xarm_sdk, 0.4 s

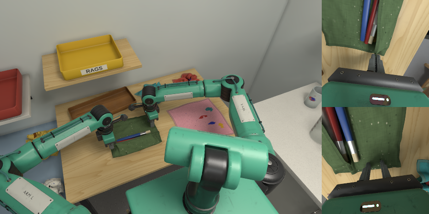R 598 -72 14, 0 0 -100, 100 0 0, 30. L 511 160 56, -6 0 -100, -100 0 6, 3. Base. Camera -68 157 921, 61 -27 -74, -39 -92 1
right.set_servo_cartesian([598.3, -72.4, 13.5, -180.0, 0.2, 89.7])
right.set_gripper_position(229)
left.set_servo_cartesian([510.7, 160.1, 55.6, 176.6, -0.1, -89.9])
left.set_gripper_position(20)
base.move(0.0, 0.0, 0.0)

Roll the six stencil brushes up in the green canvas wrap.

right.set_servo_cartesian([600.6, -71.7, 14.6, -180.1, 0.1, 89.8])
left.set_servo_cartesian([509.0, 160.2, 57.6, 177.2, -0.1, -89.9])
left.set_gripper_position(26)
base.move(0.1, 0.0, 0.0)
